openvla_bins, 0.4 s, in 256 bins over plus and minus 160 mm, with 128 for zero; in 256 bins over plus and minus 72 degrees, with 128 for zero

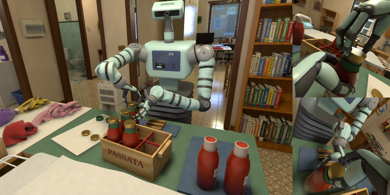R -73 28 892, 3 93 36, 93 -16 33, 37, tips 13 15 105, 19 65 105, 3 64 105. L -67 88 916, -86 51 -6, -26 -34 90, 58, tips 12 -5 105, 18 -74 105, 4 -77 105. Base. Camera 534, -3 -93 -36

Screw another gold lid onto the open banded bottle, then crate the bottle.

128 128 129 130 186 150 68 128 128 128 128 128 128 128 128 128 128 128 128 128 128 128 137 129 126 127 128 128 128 127 129 128 128 128 128
